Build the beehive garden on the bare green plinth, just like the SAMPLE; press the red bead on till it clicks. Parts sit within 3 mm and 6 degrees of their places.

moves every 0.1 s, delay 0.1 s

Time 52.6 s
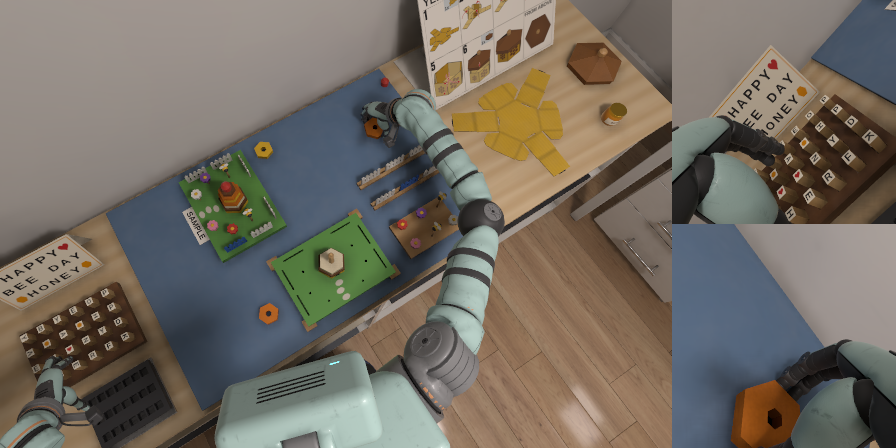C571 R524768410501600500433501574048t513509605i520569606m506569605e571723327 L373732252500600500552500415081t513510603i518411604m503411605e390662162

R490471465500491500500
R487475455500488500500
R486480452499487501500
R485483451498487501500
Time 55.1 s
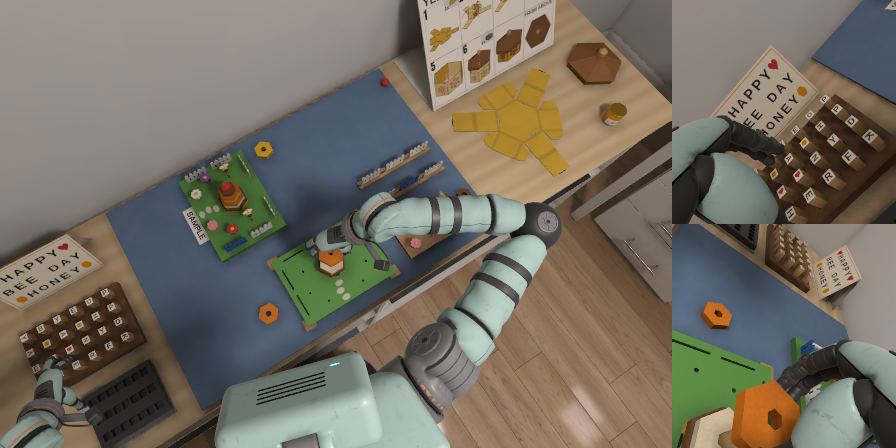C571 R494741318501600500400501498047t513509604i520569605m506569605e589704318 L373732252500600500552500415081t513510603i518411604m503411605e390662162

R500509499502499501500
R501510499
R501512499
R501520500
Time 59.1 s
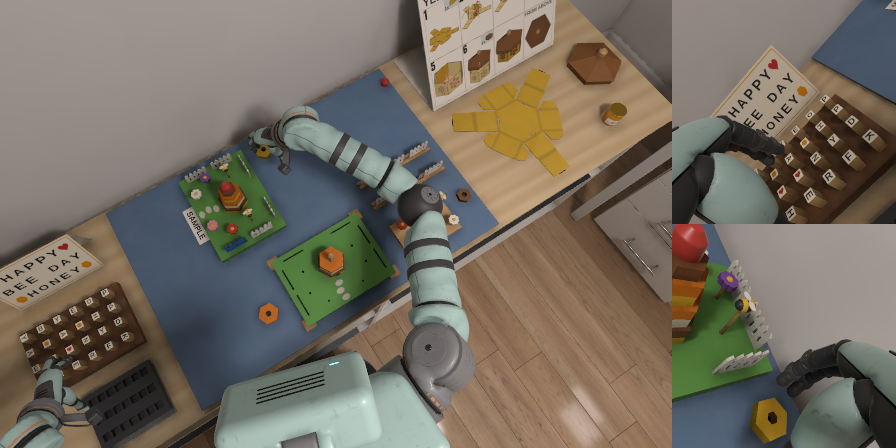C571 R456753385500600499414501552064t513501604i520577605m506577605e540719335 L373732252500600500552500415081t513510603i518411604m503411605e390662162

R487527524502507500500
R494523513
R499511505
hold
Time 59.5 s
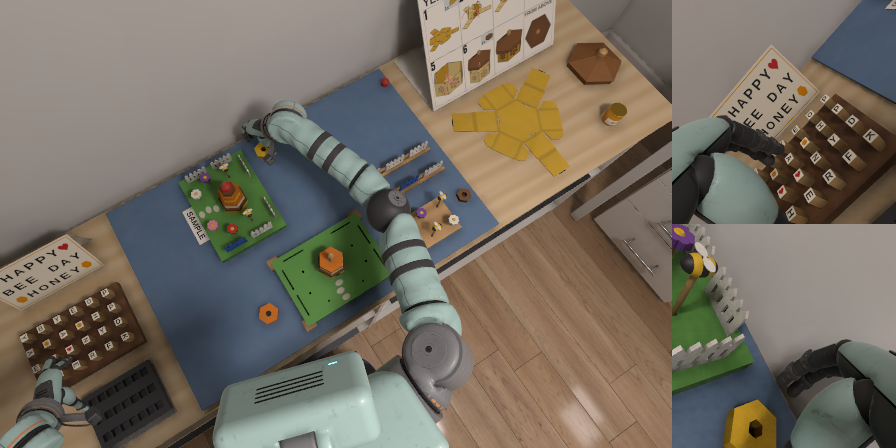C571 R450762394501600499419501558064t513501604i520577605m506577605e524721333 L373732252500600500552500415081t513510603i518411604m503411605e390662162

R502499499501501501500
hold
hold
R501505500t500506500i500495500m499495500
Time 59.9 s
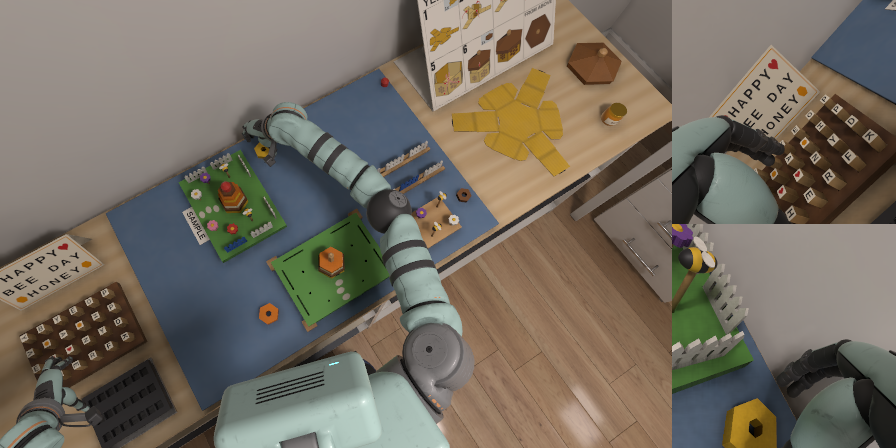C571 R451763395500600500419500559064t513501604i520577605m506577605e524721332 L373732252500600500552500415081t513510603i518411604m503411605e390662162

R501512500
R501514500t500502500i500499500m499500500
R501513499t500511500i500495500m500495499
R501507499t500501500i500499500m500498500
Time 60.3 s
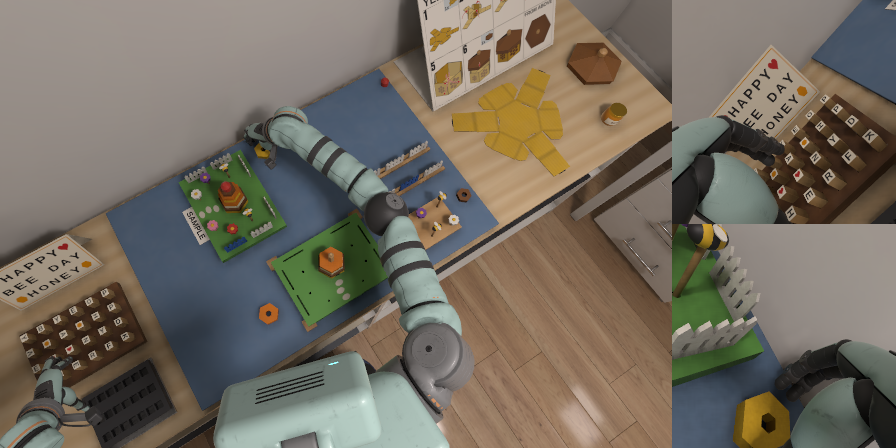C571 R450768395500600500419500559056t513505604i520574605m505574605e523723332 L373732252500600500552500415081t513510603i518411604m503411605e390662162

Rt500509500i500495500m500495500
Rt500497500i500501500m500500501
Ri500501500
Rm501502500
R502499499t500503500i500497500m501497500
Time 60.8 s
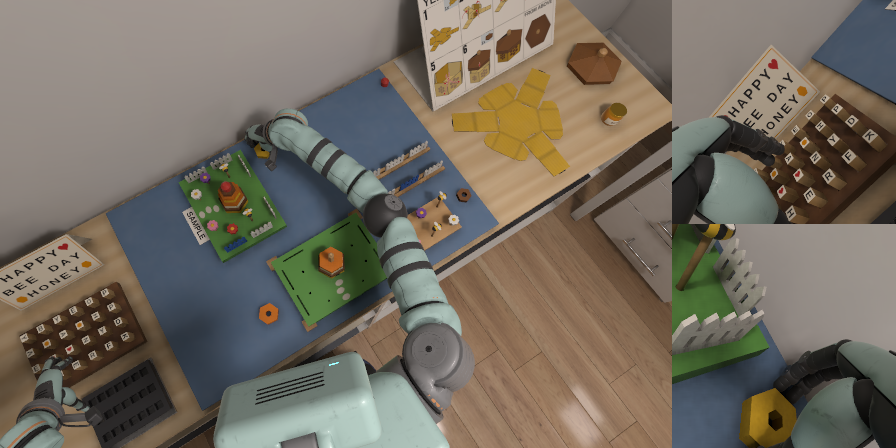C571 R450769395500600500419500559050t513509605i520571605m505571605e523724331 L373732252500600500552500415081t513510603i518411604m503411605e390662162

Ri500495500m500495500
Rt500505500i500495500m500495500
Rt500504500i500495500m500495500
Rt500504500i500495500m500495500
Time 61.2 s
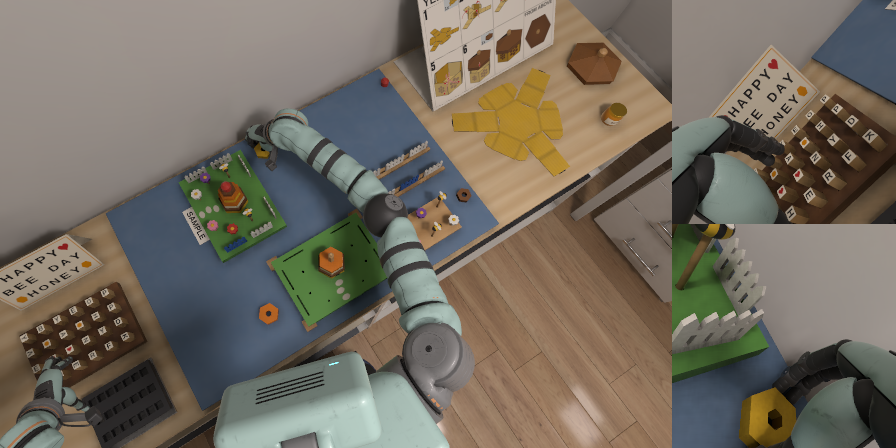C571 R450769395500600500419500559044t513511605i520568605m505568605e523724331 L373732252500600500552500415081t513510603i518411604m503411605e390662162

Rt500504500i500495500m500495500
Rt500499500i500499500m500495500
Rt500503500i500499500m500499500
Rt500509499i500496499m500497499
Rt501515498i499494499m500495499
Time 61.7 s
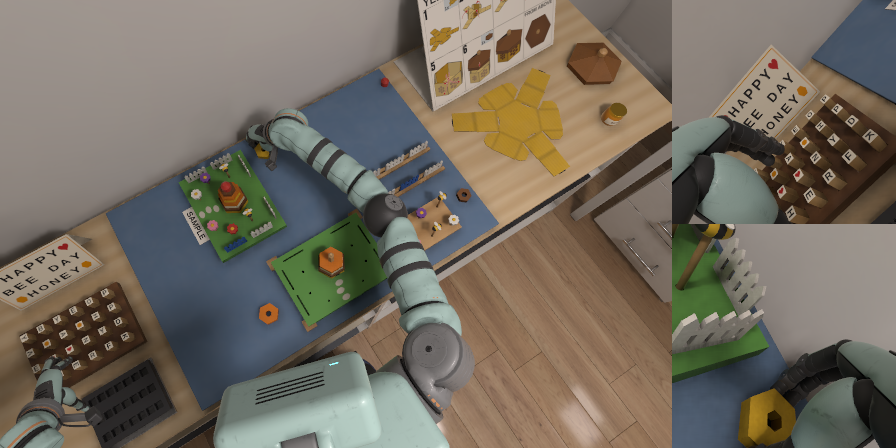C571 R450769395500600500419500559040t513511605i520564606m506564605e523724331 L373732252500600500552500415081t513510603i518411604m503411605e390662162

R502497498t501515497i499494499m500494498
R504484493500499500500t501515497i499493499m500493498
R508470485500497500500i500492499
R516467473500494500500
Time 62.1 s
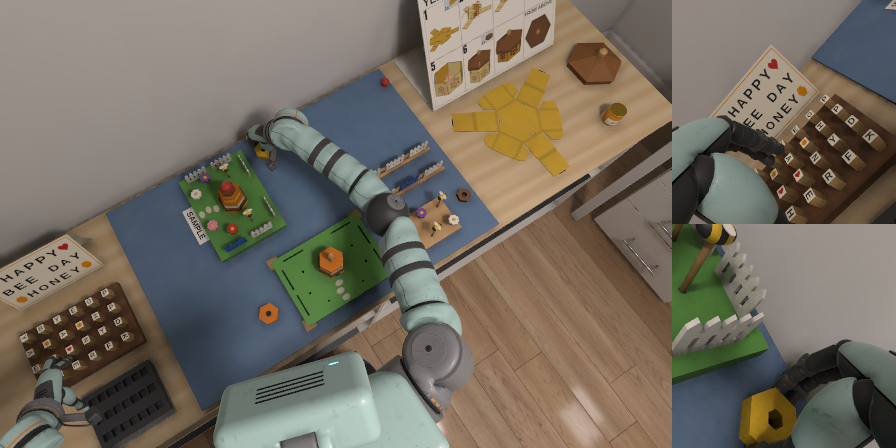C571 R451767394500600500419500559037t513514604i520564605m506564605e525724332 L373732252500600500552500415081t513510603i518411604m503411605e390662162

R523471462499491500500
R527477456499489500500
R527480455499488500500
R526482454498488500500
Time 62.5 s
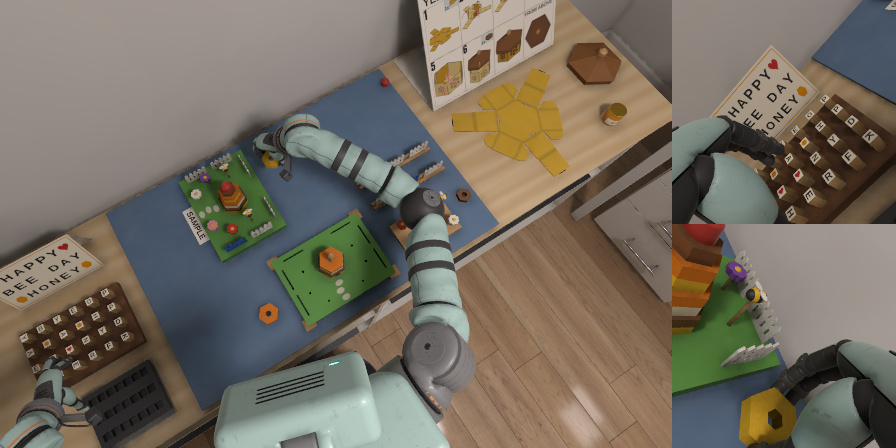C571 R459755379500600501412500548037t513514604i521563605m506564605e544722334 L373732252500600500552500415081t513510603i518411604m503411605e390662162

R526482454498489500500
R527482454498489500500
R527481454498488499500
R527482454498488499500
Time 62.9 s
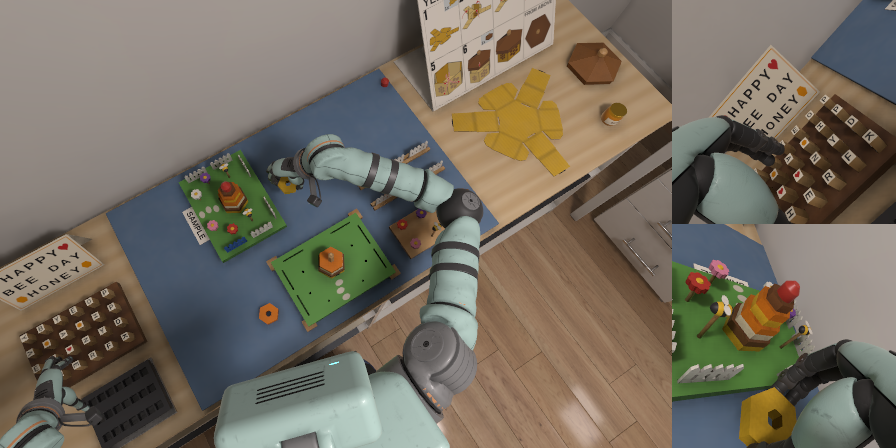C571 R471747359500600501406499533037t513514604i521563605m506564605e562719331 L373732252500600500552500415081t513510603i518411604m503411605e390662162

R526482454499489500500
R526481454499489500500
R527482454498488499500
R527485453498488499500
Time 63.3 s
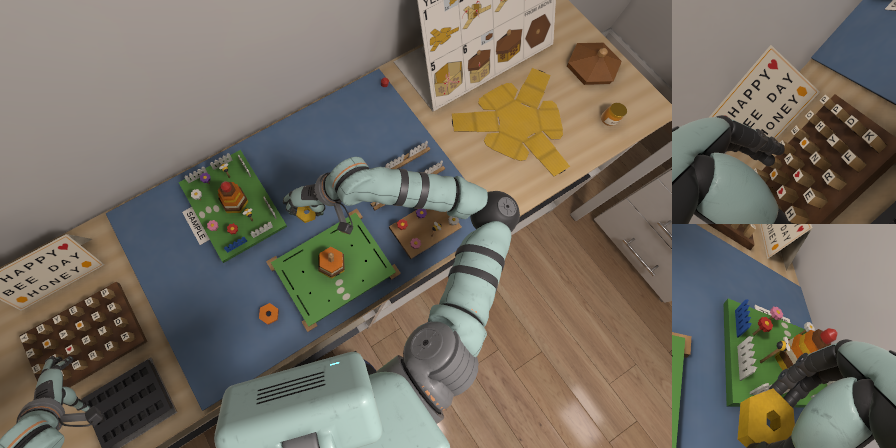C571 R482740339500600502401500516037t513514604i521563605m506564605e576711327 L373732252500600500552500415081t513510603i518411604m503411605e390662162

R526490455498489499500
R521503464498491500500
R514515476499494500500
R507512488
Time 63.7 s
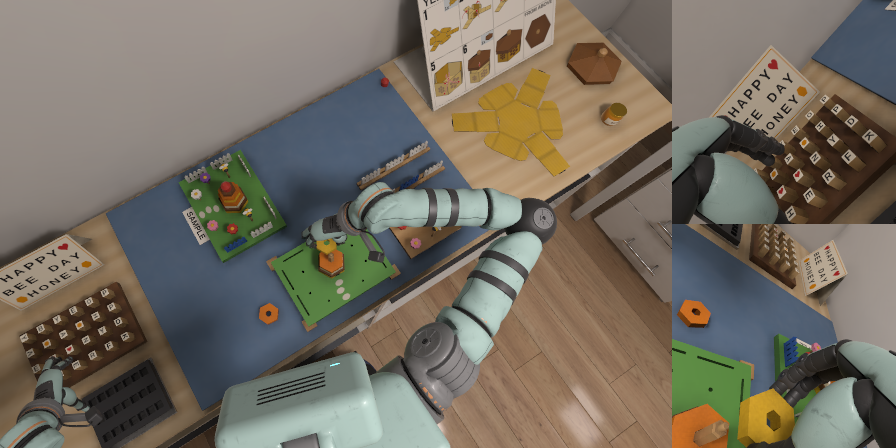C571 R492737320500600501400500501037t513514604i521563605m506564605e588703319 L373732252500600500552500415081t513510603i518411604m503411605e390662162

hold
R501499499t502515498
hold
R501499499
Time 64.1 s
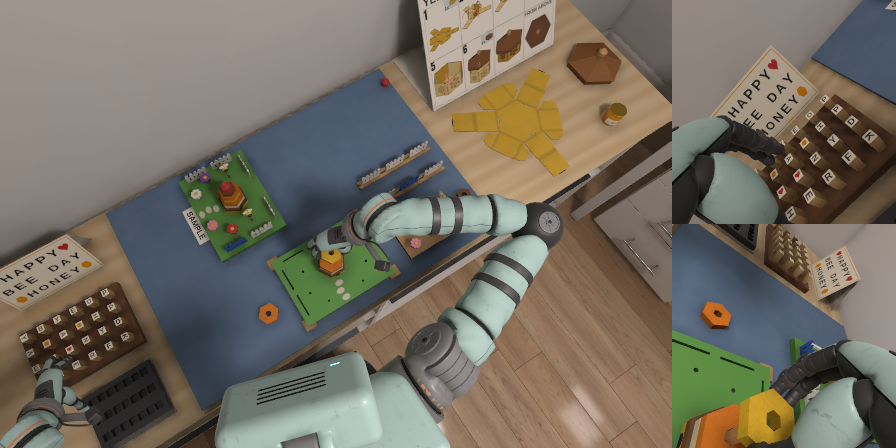C571 R494741318501600500400501498037t513514604i521563605m506564605e590703318 L373732252500600500552500415081t513510603i518411604m503411605e390662162

R500504499500500501500
R500510499500501502500
R501516500
R501520500
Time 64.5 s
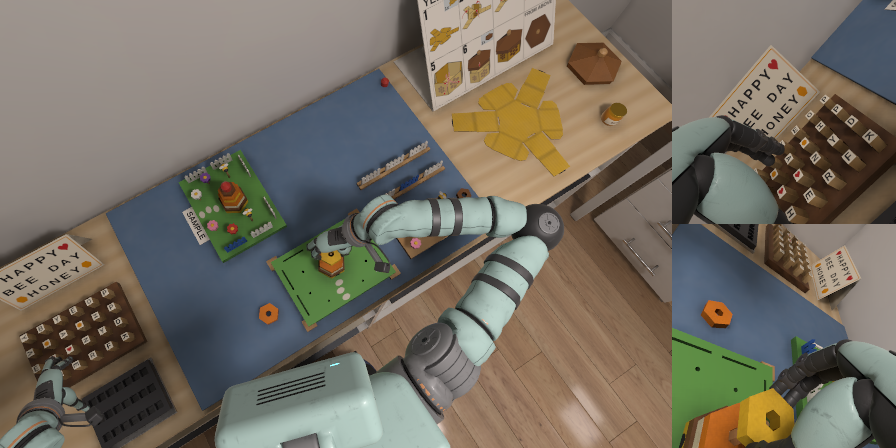C571 R494743317499600500400499499037t513514605i521563605m506564605e590705317 L373732252500600500552500415081t513510603i518411604m503411605e390662162

R501520499
R501517499
R500509499
hold
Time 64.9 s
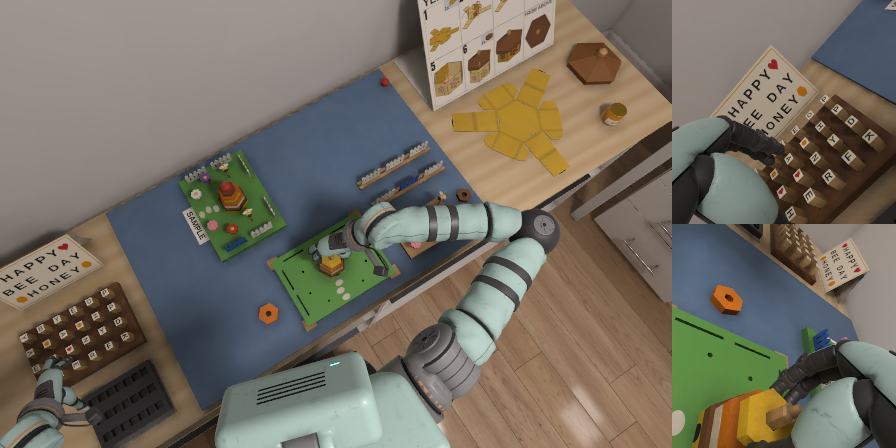C571 R494752318499600500400499499037t513514605i521564605m506564605e591710317 L373732252500600500552500415081t513510603i518411604m503411605e390662162

R501499499
hold
Rt501511498i499494499m499495499
Rt500504500i500498500m500498500
Rt500499500i500501500m500501500
Rt500499500i500501500m500501500
Rt500498500i500502500m500502500
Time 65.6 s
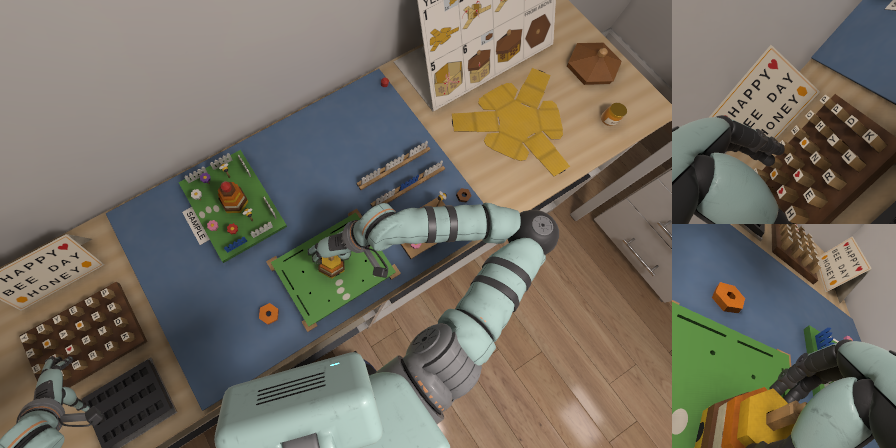C571 R494753318499600500400499499040t513512605i521565606m506565605e591711317 L373732252500600500552500415081t513510603i518411604m503411605e390662162

Rt500498500i500502500m500502500
Rt500495500i500506500m500506500
Rt500494500i500507500m500506500
hold
Rt500498500
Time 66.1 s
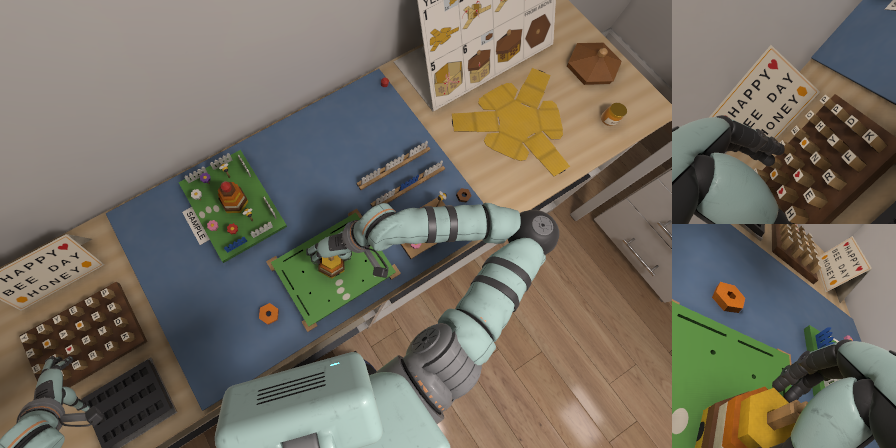C571 R494753318499600500400499499052t513507605i521571606m506571605e591711317 L373732252500600500552500415081t513510603i518411604m503411605e390662162

R501497499i499501500
R501487499
R498475499
R489464497
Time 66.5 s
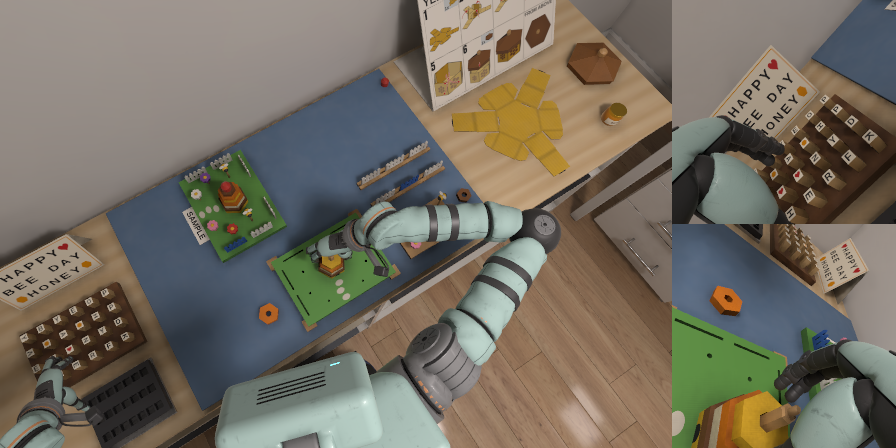C571 R494749318499600500400499499054t513506605i520573606m506572605e591709317 L373732252500600500552500415081t513510603i518411604m503411605e390662162

R478460495500501500500
R464470492
R453483490500501500500
R448492488500501500500e435514528
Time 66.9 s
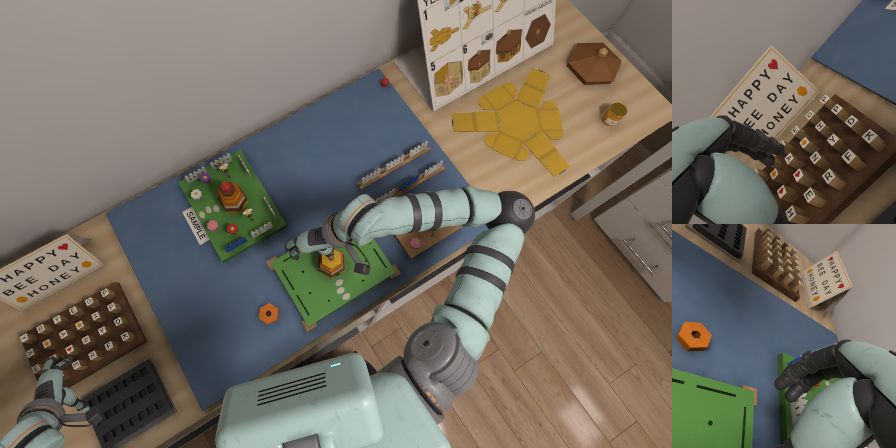C571 R481736315499600500400499500054t513506605i520573606m506572605e579707325 L373732252500600500552500415081t513510603i518411604m503411605e390662162

R447497488500502500500e435513521
R447498488
R447498487
R448499487500501501500
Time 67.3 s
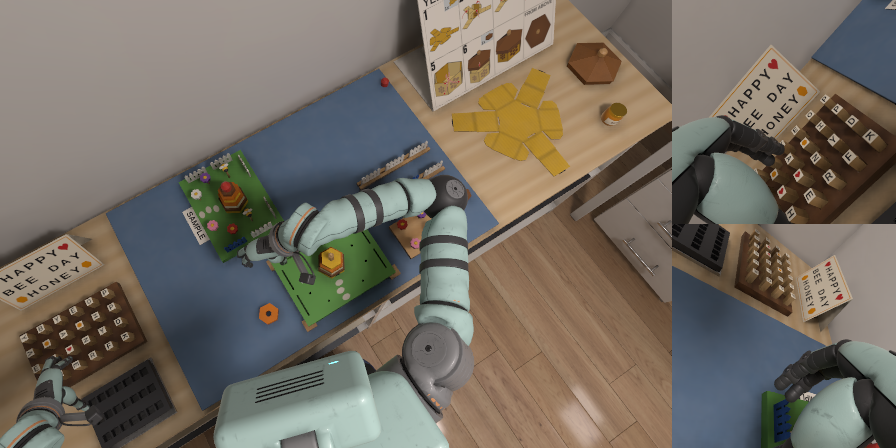C571 R457735311501600500400501502054t513506605i520573606m506572605e550711335 L373732252500600500552500415081t513510603i518411604m503411605e390662162

R448499488500502501500
R447499489
R447499489501502502500e447505488
R448499489
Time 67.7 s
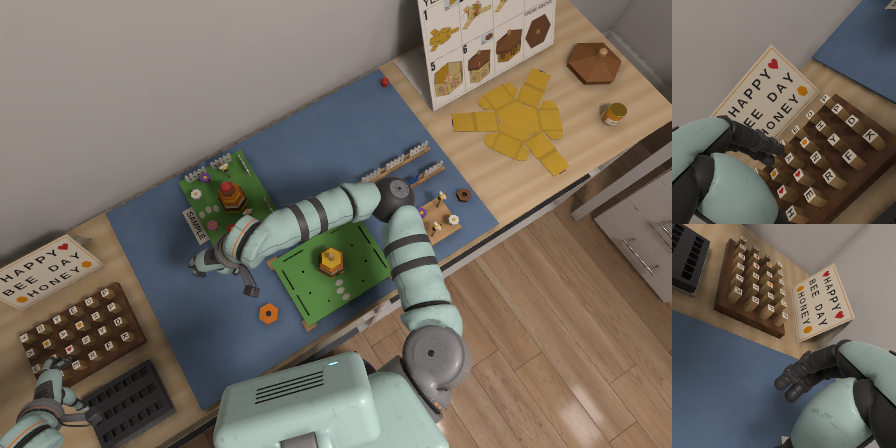C571 R433734306501600500400501504054t513506605i520573606m506572605e524710334 L373732252500600500552500415081t513510603i518411604m503411605e390662162

R449499489500501501500
R454499490500501501500
R462499492500502502500
R479500496
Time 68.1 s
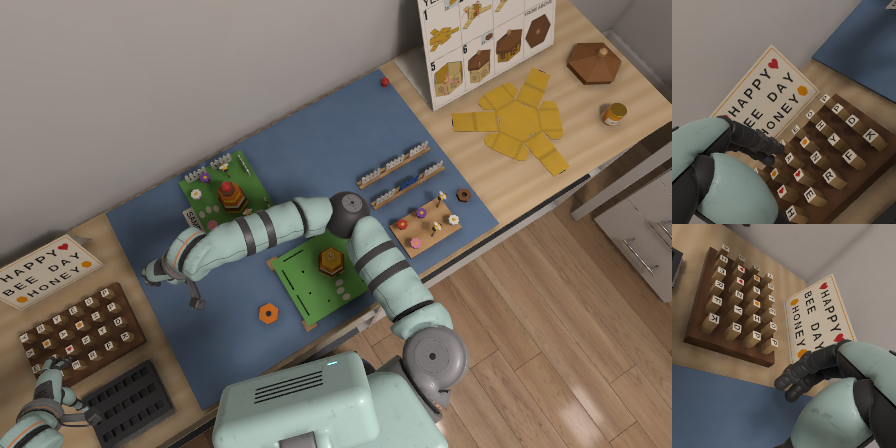C571 R411734301502600500400502506054t513506605i520573606m506572605e503709327 L373732252500600500552500415081t513510603i518411604m503411605e390662162

R495500499
hold
hold
hold
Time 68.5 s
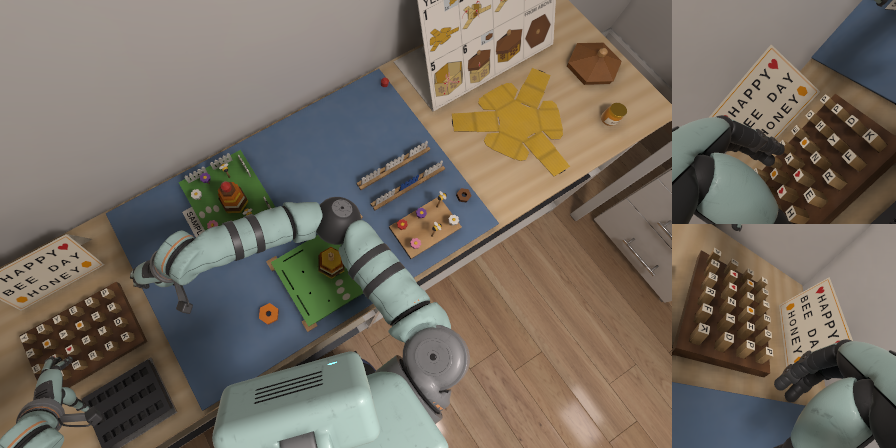C571 R408735301500600500400500507054t513506605i520573606m506572605e498709324 L373732252500600500552500415081t513510603i518411604m503411605e390662162

hold
R501496500 L501495499
R502488499e502487496 L502488499e500488501
R503478499501500501500e504475493 L503480498501500501500e499478501
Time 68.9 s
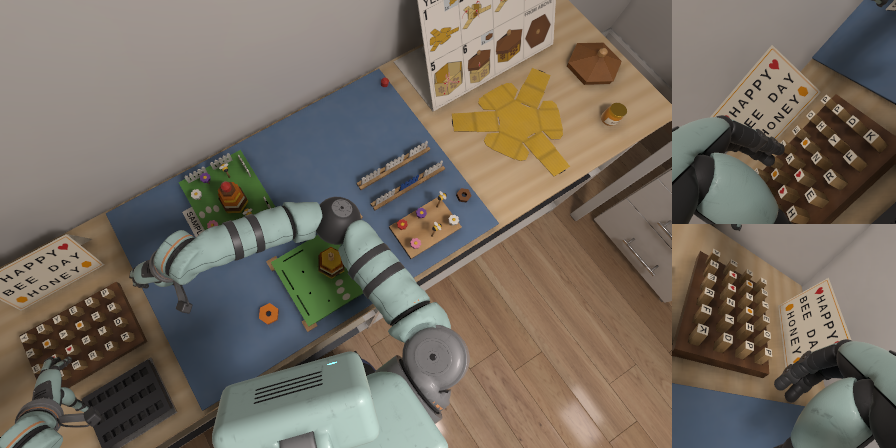C571 R408734301500600500400500507054t513506605i520573606m506572605e498709324 L373731252500600500552500415081t513510603i518411604m503411605e391662162

R503472498e504469491 L503473497e497477499
R502472498e503470491 L502471497e496480499
R501475500e502473491 L501474499e494484499
R501479501e502477491 L500478501e491488499
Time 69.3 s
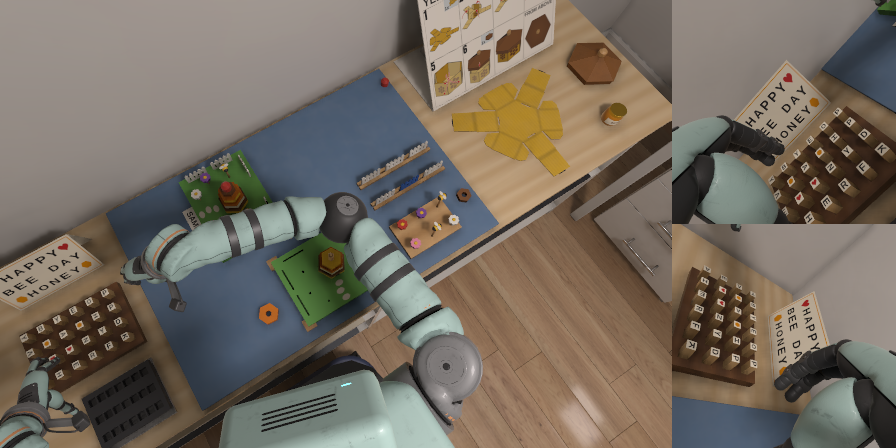C571 R408721300499600501400499507054t513506605i520573606m506572605e500696321 L374719251499600501552501415081t513510603i518411604m503411605e392651162

R500482501e502479492 L500481502e490491499
R501484501e501481492 L500484501500500500500e489493499
R502490500499500500500e501487492 L501489500e488499499
R501497500 L501496499500500500500e492502500
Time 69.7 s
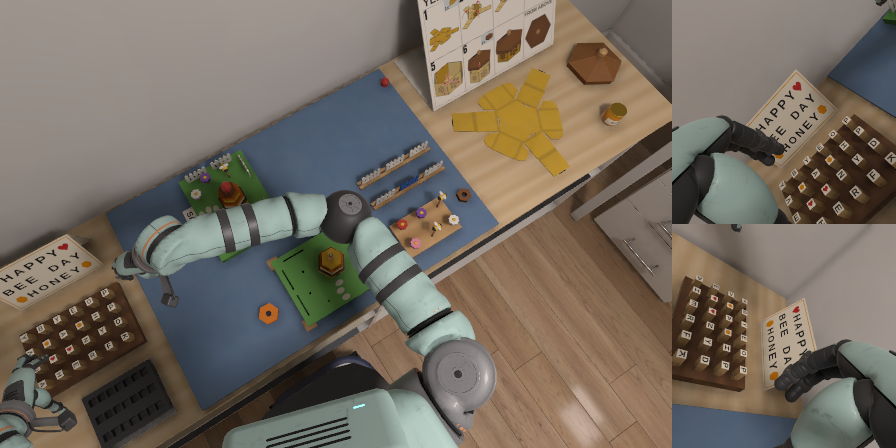C571 R408714301500600500400500507054t513506605i520573606m506572605e502685317 L373712252500600500552500415081t513510603i518411604m503411605e388645161

hold
hold
L502497501500500500500
hold
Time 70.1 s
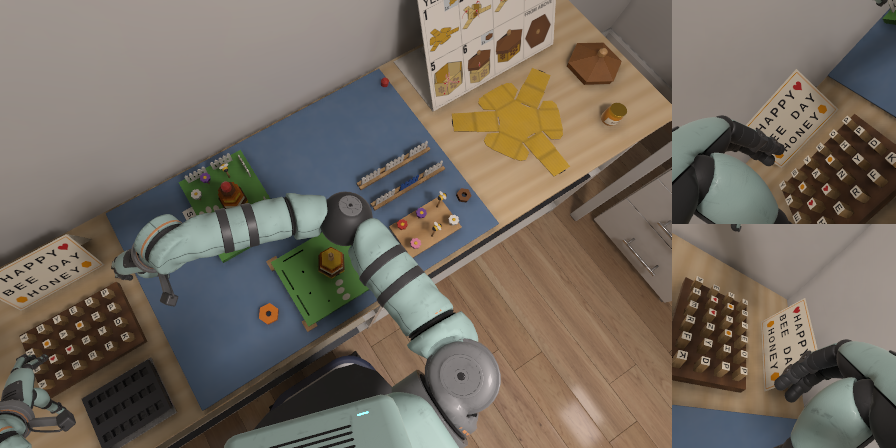C571 R407715301500600500400500507054t513506605i520573606m506572605e502685316 L373712252500600500552500415081t513510603i518411604m503411605e386646161

L502497498 B499499500
B492492500
B483482500
B474474500
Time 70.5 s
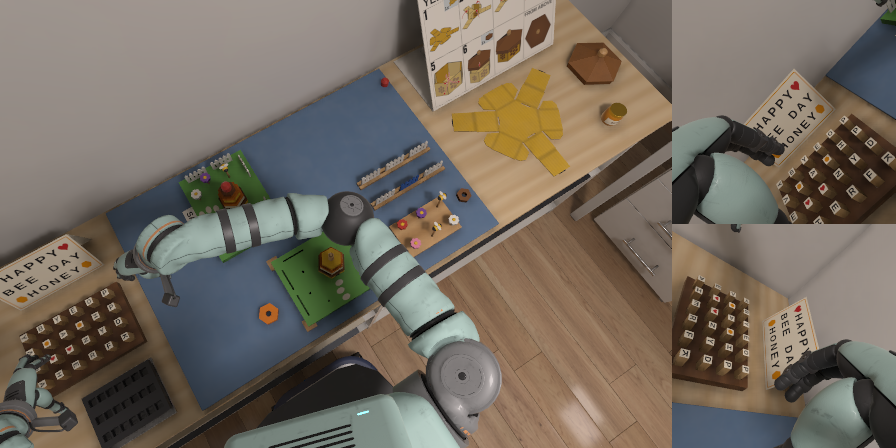C571 R409715300501600500400501507054t513506605i520573606m506572605e504684316 L375713252501600500552499415081t513510603i518411604m503411605e389645161

B466466499
R507496498 B461460499
B458458499
B459459499
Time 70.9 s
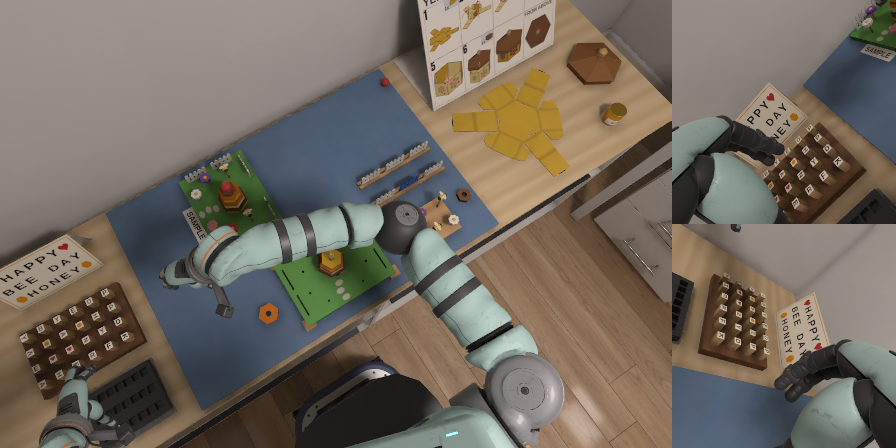C571 R433714295500600500400500507054t513506605i520573606m506572605e524684312 L399712247500600500552500414081t513510603i518411604m503411605e408645156

B463463500
R497500501500500499500 B468468500
B476476499
B485485499
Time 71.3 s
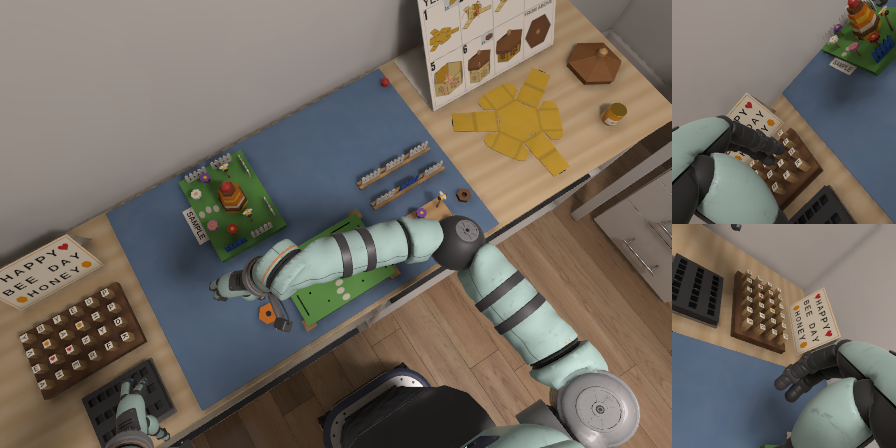C571 R455714290500600500400500507054t513506605i520573606m506572605e546684305 L420712241500600500552500414081t513510603i518411604m503411605e430646151

hold
hold
hold
hold
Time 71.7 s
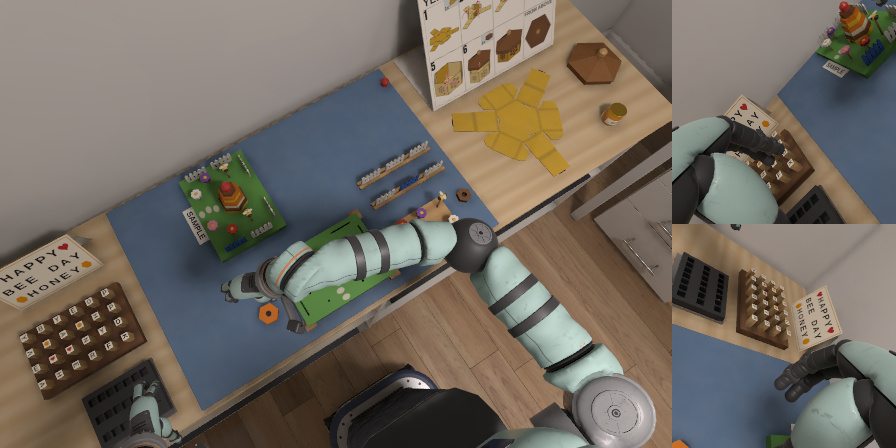C571 R458715289500600500400500508054t513506605i520573606m506572605e552684304 L423712241500600500552500414081t513510603i518411604m503411605e435646150

hold
R506496498
hold
hold
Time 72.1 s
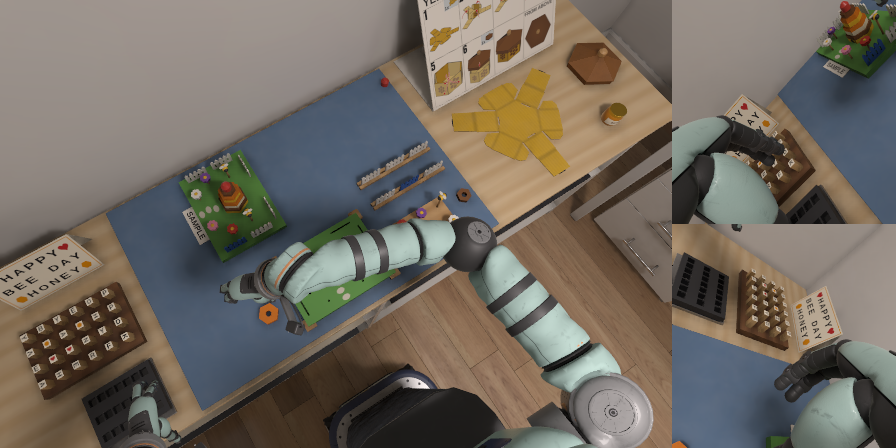C571 R458714289500600500400500507054t513506605i520573606m506572605e552684304 L423712241500600500552500414081t513510603i518411604m503411605e436645150

hold
hold
R502513499t500499500i500501500m500502500
R503529499
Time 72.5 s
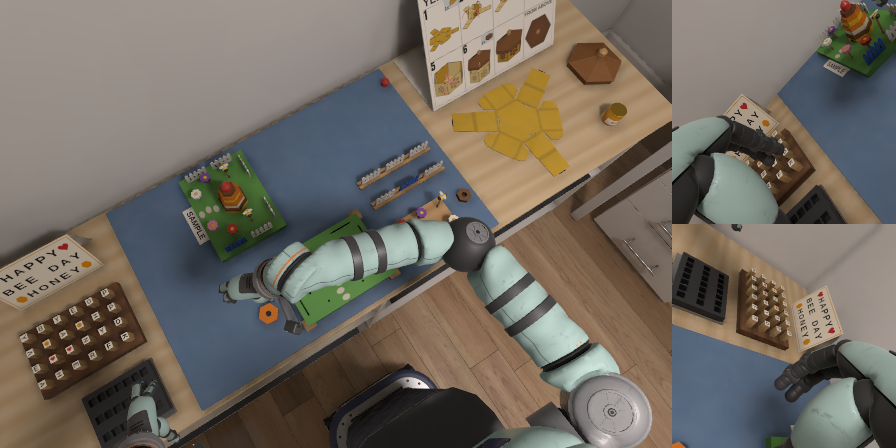C571 R457716289501600500400501508054t513506605i520573606m506572605e551684304 L422712241500600500552500414081t513510603i518411604m503411605e436645150

R502539500
R501544500
R501547499
R501547499
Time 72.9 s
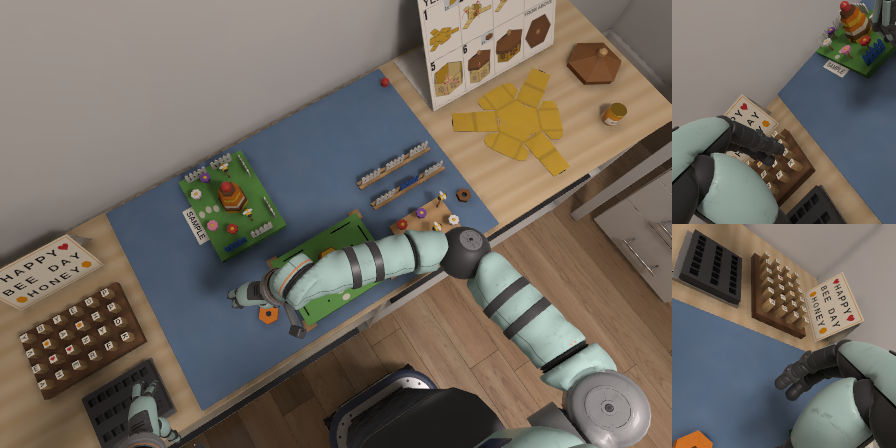C571 R457734289501600500400501508056t513505605i520574606m506574605e553694304 L423712241500600500552500414081t513510603i518411604m503411605e436645150

R502546499
R502545500
R502540499
R502532500
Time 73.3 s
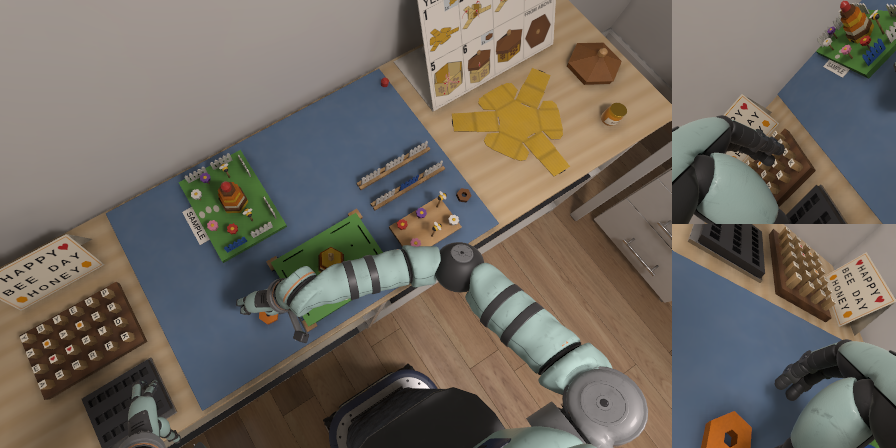C571 R458756289501600500400501507056t513505605i520574606m506574605e553707300 L423712241500600500552500414081t513510603i518411604m503411605e436645150

R501518500
R501504500501500501500
hold
hold
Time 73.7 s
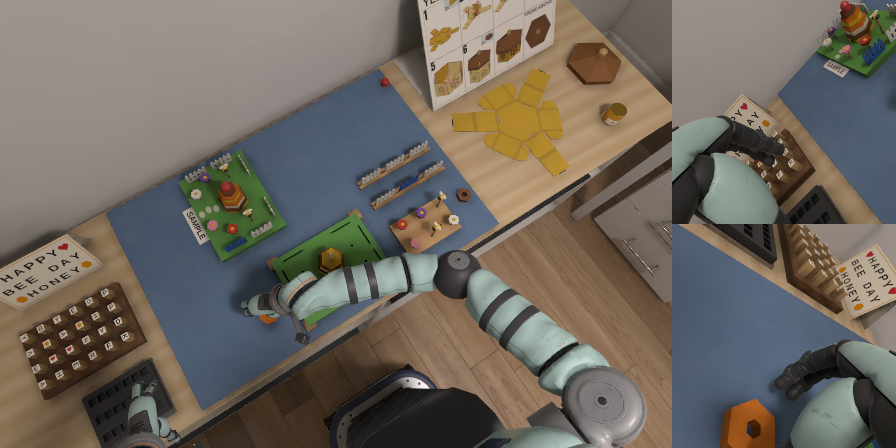C571 R457763289500600500400500507056t513505605i520574606m506574605e554712298 L423712241500600500552500414081t513510603i518411604m503411605e436645150

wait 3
R502497500
hold
R502498499
hold
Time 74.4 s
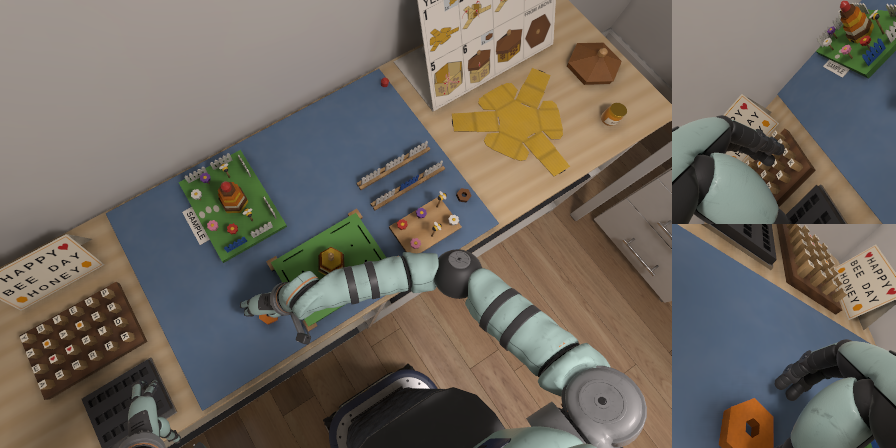C571 R458762289500600501400500507056t513505605i520574606m506574605e554712298 L423712241500600500552500414081t513510603i518411604m503411605e436645150

hold
R501505500t500502500m499499500
R501512500499500500500t500512499i500495500m499494499
R502514499t500502500i500499500m500498500
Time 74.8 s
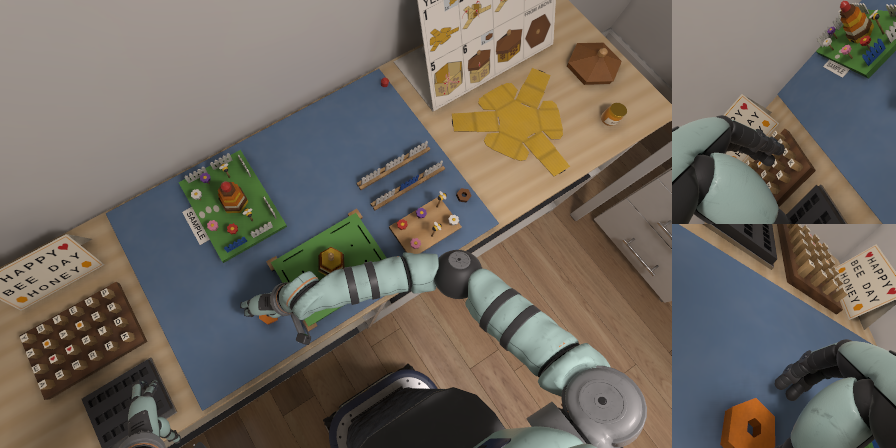C571 R458763289500600500400500507056t513505605i520574606m506574605e554713298 L423712241500600500552500414081t513510603i518411604m503411605e436645150

R502513499t500513499i500493500m500493500
R501507499t500495500i500501500m500502501
R501501500
hold
